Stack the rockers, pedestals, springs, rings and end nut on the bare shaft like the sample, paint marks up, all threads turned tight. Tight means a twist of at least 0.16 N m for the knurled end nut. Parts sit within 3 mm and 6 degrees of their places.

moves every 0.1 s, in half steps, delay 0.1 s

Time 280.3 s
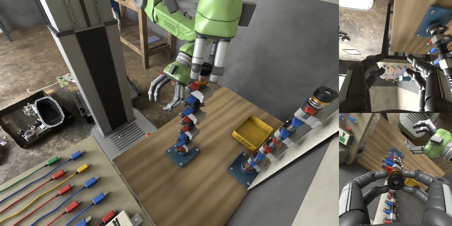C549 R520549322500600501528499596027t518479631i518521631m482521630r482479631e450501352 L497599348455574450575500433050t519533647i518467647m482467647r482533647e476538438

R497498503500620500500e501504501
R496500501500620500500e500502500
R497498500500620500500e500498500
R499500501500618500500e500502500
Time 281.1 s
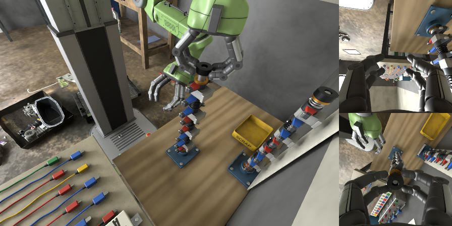C549 R520549322500600500591500458027t518479631i518521631m482521630r482479631e450500352 L497599348455574450575500433050t519533647i518467647m482467647r482533647e477537437

R496498501500620500500e500500500
R499498501500620500500e500500500
R499500501499620499500e500502500
R499500501499618499500e500500500
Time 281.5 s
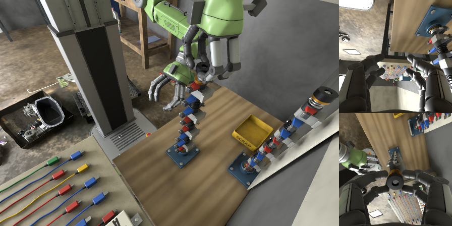C549 R520549322500600500527500404027t518479631i518521631m482521630r482479631e450500352 L497599348455574450575500433050t519533647i518467647m482467647r482533647e476537438

R497498500500616500500e500498500
R497498500500600500500
R497498500500578500500e500498500
R499498501500546500500
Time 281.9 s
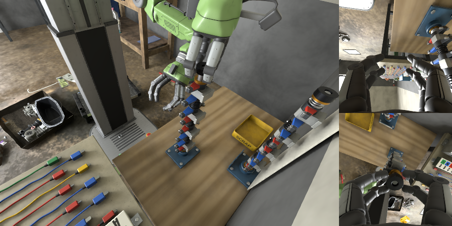C549 R520549322499600500453500412027t518479631i518521631m482521630r482479631e450500352 L497599348455574450575500433050t519533647i518467647m482467647r482533647e477537438

hold
hold
hold
R496498501499496499500t500504500i500497500m500498500r500503500
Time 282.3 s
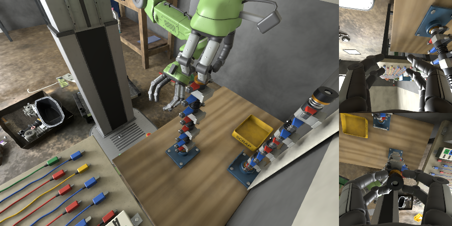C549 R520549322499600500442500419027t518479631i518521631m482521630r482479631e450499352 L497599348455574450575500433050t519533647i518467647m482467647r482533647e476538438

R496498501499492499500t500506500i500495500m500495500r500505500
R497498500500488500500i500495500r500505500
R499498501500482500500t500503500i500495500m500495500r500505500
R499498501500458500500t500498500i500499500m500499500r500501500
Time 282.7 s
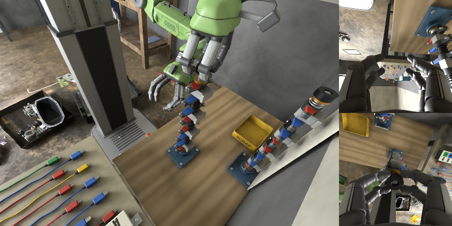C549 R520549322500600500447499415017t518484631i518517631m482517630r482483631e450500352 L497599348455574450575500433050t519533647i518467647m482467647r482533647e476538438

R497500500500430500500t500500498i500497498m500497498r500503498
R497498500500406500500t500502498i500494497m500495497r500506497
R496498501500392500500t500505497i500491495m500491495r500510494
R497498500500384500500t500506498i500491496m500491496r500510495
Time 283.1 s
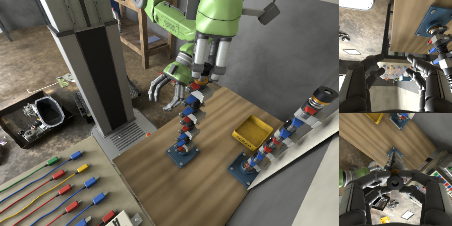C549 R520549322500600499498499400014t518484630i518514629m482514629r482485630e450502352 L497599348455574450575500433050t519533647i518467647m482467647r482533647e476538438

R497498500500384500500t500506497i500491495
R496498501500384500500
R496498501500384500500m500491495r500510494
R497498500500382500500e503504497
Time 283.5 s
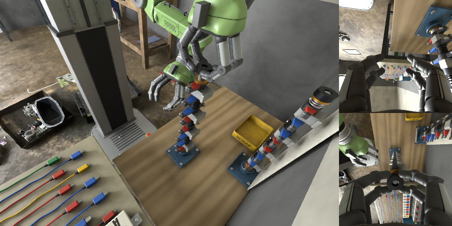C549 R520549322500600500580499439014t518484630i518514630m482514629r482486630e451507352 L497599348455574450575500433050t519533647i518467647m482467647r482533647e476538438

R496498501500382500500
R496498501500382500500e503500497
R497498500500382500500e501498499 Le501506499
R497498500500384500500
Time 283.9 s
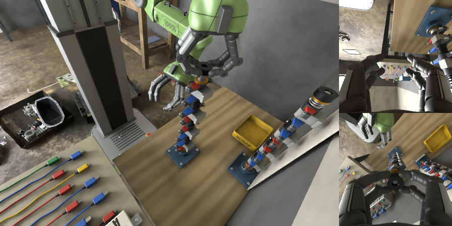C549 R520549322501600500598499520014t518484630i518514630m482514629r482486630e451507352 L497599348455574450575500433050t519533647i518467647m482467647r482533647e476537438

R497498500499384501500e504500496
R497498500499382501500
R497498500500382500500e501496499 Le501500499
R496498498500384500500e500496497
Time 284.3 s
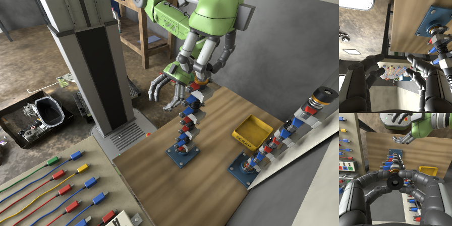C549 R520549322500600500551500586014t518484630i518514629m482514629r482486630e452507351 L497599348455574450575500433050t519533647i518467647m482467647r482533647e476537438

R496498498500384500500e501498499
R497498500500382500500e501500499
R497498500500382500500e503500497
R497498500500382500500e501500499
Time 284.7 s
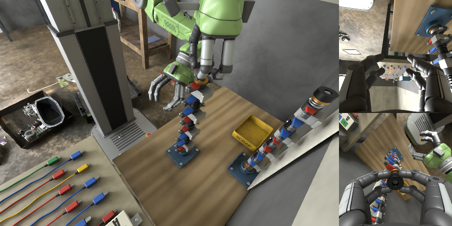C549 R520549322500600501470499595014t518484630i518514630m482514629r482486630e452507351 L497599348455574450575500433050t519533647i518467647m482467647r482533647e476538438

R497498500499382499500e501498499
R497498500499384499500e499496499
R497498500500382500500
R497498500500382500500e501500499 Le501502499
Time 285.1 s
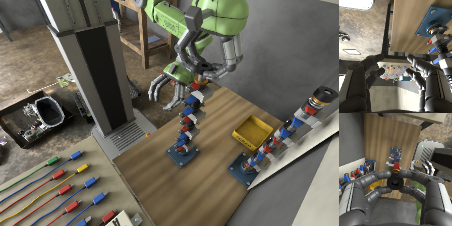C549 R520549322499600500409499541014t518484630i518514629m482514629r482486630e452507351 L497599348455574450575500433050t519533647i518467647m482467647r482533647e476537437

R497498500500386500500
R497498500500402500500
R497498500500424500500
R497498500501456499500
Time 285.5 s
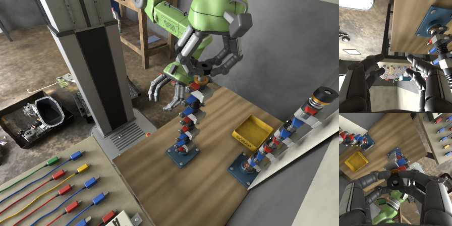C549 R520549322499600500403499477014t518484630i518514630m482514629r482486630e452508351 L497599348455574450575500433050t519533647i518467647m482467647r482533647e476538438

hold
hold
hold
R497498500500504500500t500503499i500495498m500495498r500505498
R497498500500512500500t501500500i500499500m500499500r500501500
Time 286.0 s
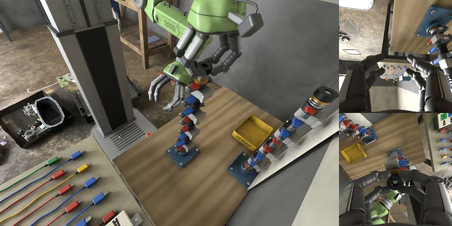C549 R520549322500600500406500465014t518484630i518514629m482514629r482486630e452509351 L497599348455574450575500433050t519533647i518467647m482467647r482533647e476538438

R497500500500540500500t500499500i500501500m500501500r500499500
R497500500500568500500t500498500i500502500m500502500r500498500
R497500500500594500500t500497500i500503500m500503500r500497500
R497498500500610500500t500497500i500504500m500503500r500496500
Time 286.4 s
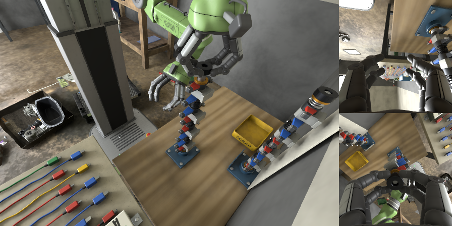C549 R520549322500600500400500499016t518483630i518515630m482515630r482485630e452506351 L497599348455574450575500433050t519533647i518467647m482467647r482533647e476538438

R497498500500618500500t500497500i500504500m500503500r500495500
R499498501500618500500m500503500
R499498501500618500500i500502500r500498500
R499498501500618500500m500502500e500488500
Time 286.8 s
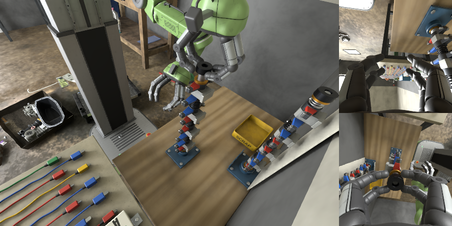C549 R520549322500600500425499566023t518480630i518519630m482518630r482480630e451502352 L497599348455574450575500433050t519533647i518467647m482467647r482533647e476538438

R499498501500618500500i500501501m500502501
R497500500500618500500t500500501i500501501e499498501
R497498500500618500500e499502501
R496500501500616500500i500501500e501502499
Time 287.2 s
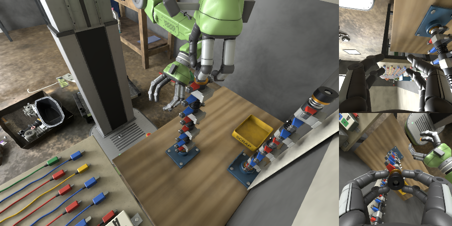C549 R520549322500600500501500600025t518479630i518520630m482521630r482479630e450500352 L497599348455574450575500433050t519533647i518467647m482467647r482533647e476538438

R497496503500616500500e500500500
R497498503500618500500e501500499
R499500501500620500500e501500499
R497498500500618500500e500498500
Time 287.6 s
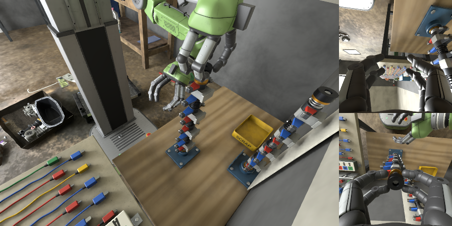C549 R520549322500600500575500566026t518479631i518521630m482521630r482479630e450501352 L497599348455574450575500433050t519533647i518467647m482467647r482533647e476539438

R497500500500618500500e500500500
R497498500500618500500e500500500
R499498501500618500500e500502500
R499498501500618500500e500502500
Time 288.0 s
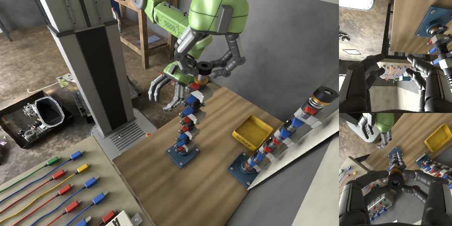C549 R520549322500600500599500487026t518479631i518521630m482521630r482479630e450500352 L497599348455574450575500433050t519533647i518467647m482467647r482533647e476538438

R497500503500618500500e500500500
R497498500499618499500e499500501
R497498500499618499500e499502501
R497498500500618500500e500500500
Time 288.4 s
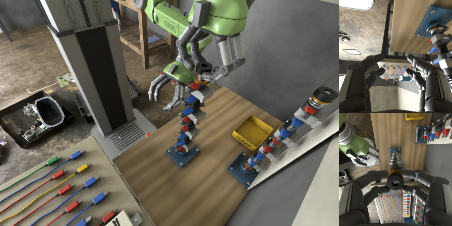C549 R520549322500600500556500417026t518479631i518521630m482521630r482479630e450500352 L497599348455574450575500433050t519533647i518467647m482467647r482533647e476538438

R497498503501618499500e501500499
R499500501500616500500e500502500
R499500501500600500500
R497498500500578500500e500492500
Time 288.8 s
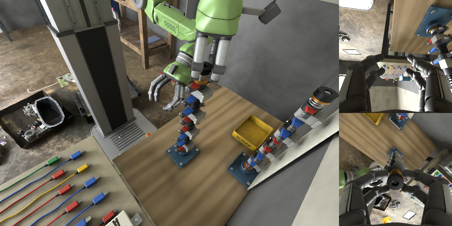C549 R520549322500600500475500403026t518479631i518521630m482521630r482479630e450500352 L497599348455574450575500433050t519533647i518467647m482467647r482533647e476538438

R497498500499544499500
hold
R497498503500502500500
hold
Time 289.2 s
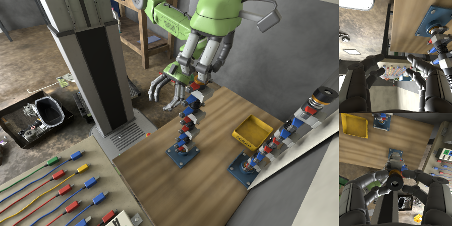C549 R520549322500600500442500419026t518479631i518521630m482521630r482479630e450499352 L497599348455574450575500433050t519533647i518467647m482467647r482533647e476539438

hold
R497498500500496500500t500503500i500497500m500497500r500502501
R497498500500492500500t500505500i500495500m500495500r500504501
R497498500500488500500t500505500r500505500
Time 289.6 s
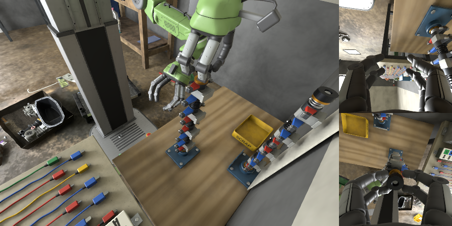C549 R520549322500600500443500418025t518480631i518521630m482520631r482480630e450499352 L497599348455574450575500433050t519533647i518467647m482467647r482533647e476539438

R499498501500482500500t500504500i500495500m500495500r500505500
R499498501500458500500i500496500m500496500r500505500
R497498500500432500500t500499499i500498499m500498499r500503499
R496500501500408500500t500501498i500495497m500495497r500506496e503526497 Le501498499
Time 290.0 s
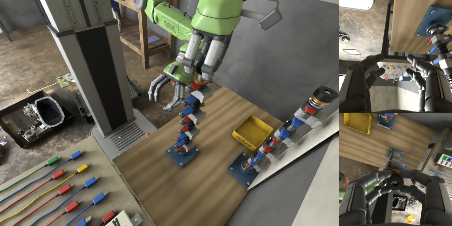C549 R520548322499600500457500410014t518485631i518515631m482515631r482484631e450500352 L497599348455574450575500433050t519533647i518467647m482467647r482533647e476539438

R497500500500392500500t500504496i500491494m500491494r500510493
R499498501500384500500t500506496i500490494m500490494r500511493
R497496503501382499500t500507497i500489495m500489495r500512494
R497496503501382499500m500489495
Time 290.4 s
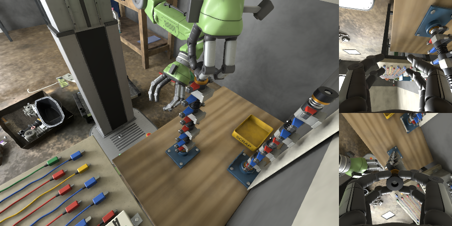C549 R520549322499600499529500404012t518485629i518513629m482513629r482486629e451505352 L497599348455574450575500433050t519533647i518467647m482467647r482533647e476538438

R496496501500384500500e501504499
R496496501500384500500
R496496501500382500500m500490495e501500499
R496496501500382500500t500505497i500491495m500491495r500509495e501498499
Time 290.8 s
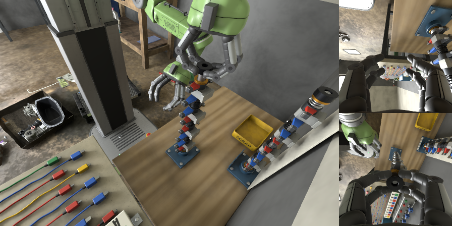C549 R520549322500600500591500457011t518486630i518513630m482513630r482487630e451507352 L497599348455574450575500433050t519533647i518467647m482467647r482533647e476538438

R494498500500382500500t500504497i500491496m500492496e503496497
R494498500500384500500i500492496r500508495e504496496
R494498500499384501500t500503498r500507496
R494498500499384501500i500493497m500493497e504496499 Le501502499
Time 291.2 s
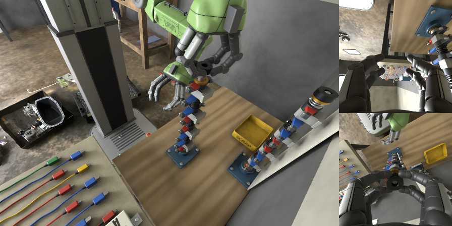C549 R520549322501600500587499549011t519486630i518513630m482513630r482487630e451507352 L497599348455574450575500433050t519533647i518467647m482467647r482533647e476537438

R496498498499382501500e503494497
R496498498500382500500e504494496
R496498498500382500500e503498497
R496498498499382501500e503500497
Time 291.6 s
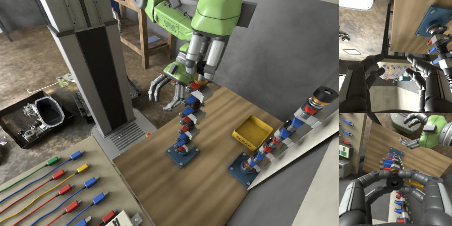C549 R520549322500600501522499598011t519486630i518513630m482513630r482487630e452507351 L497599348455574450575500433050t519533647i518467647m482467647r482533647e476538438

R496498498497384500500e504500499
R497498497499384499500e501498499
R497498497500384500500e503498497
R497498497500382500500e503498497
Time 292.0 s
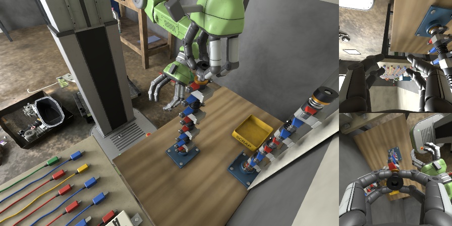C549 R520548322500600501451499587011t519486630i518513630m482513630r482487630e452506351 L497599348455574450575500433050t519533647i518467647m482467647r482533647e476538438

R499498499499382499500e501502499
R499498499499382499500e501502499
R499498499499386499500
R499498499499402499500
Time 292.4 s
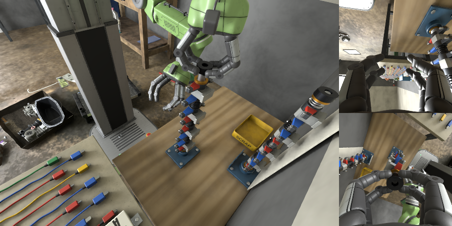C549 R520548322499600500402499521011t519486630i518513630m482513630r482487630e452507351 L497599348455574450575500433050t519533647i518467647m482467647r482533647e476538438

R499498499500422500500
R500498500500456500500
R500498500501484499500
hold
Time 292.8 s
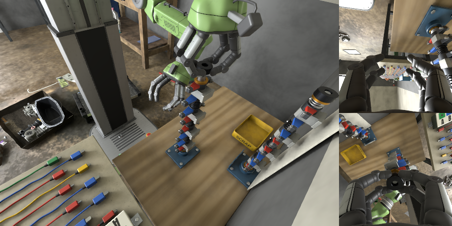C549 R520548322499600500406499466011t519486630i518513630m482513630r482487630e453509351 L497599348455574450575500433050t519533647i518467647m482467647r482533647e476538438

hold
R500498500499506499500i500494497m500494497
R500498500499514499500t500501499i500497498m500497498r500503498
R500498500500540500500t500496500i500503500m500503500r500497499
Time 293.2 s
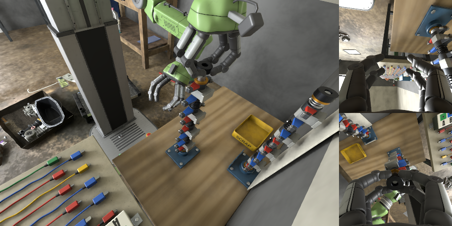C549 R520548322499600500406499465011t519486630i518513630m482513630r482487630e453509351 L497599348455574450575500433050t519533647i518467647m482467647r482533647e476538438

R499498501501570499500t500493502i500507501m500507501r500493501
R497498500501596499500t500493501i500508501m500508501r500492500
R497498500500612500500i500507501r500492501
R497498500500616500500t500499499i500503500m500503500r500497500
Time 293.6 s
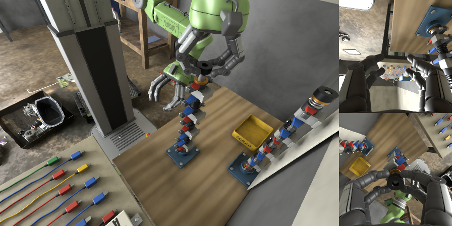C549 R520548322500600500400500509022t519480631i518518630m482519630r482482630e452506351 L497599348455574450575500433050t519533647i518467647m482467647r482533647e476538438

R497498503500618500500
R497498503500618500500
R499498501500618500500m500499500e499484501
R499498501500618500500e501494499
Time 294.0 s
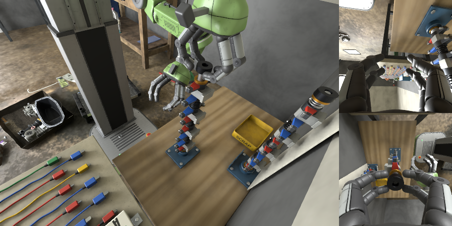C549 R520548322500600500440499580026t519479630i518521630m482522630r482478631e450501352 L497599348455574450575500433050t519533647i518467647m482467647r482533647e476538438

R497498500500618500500e501500499
R497498500500618500500e500502500
R497498500500618500500e500500500
R499500501500618500500e501500499
